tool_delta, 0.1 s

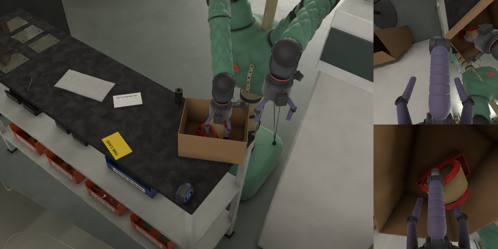R 137 1128 964, 0 100 0, -72 -1 69, 76. L 274 871 810, 0 100 0, -90 0 43, 102. Camera 1223, 1 75 66, 100 -1 0

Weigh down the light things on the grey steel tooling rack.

R500500500500500500522 L500500500
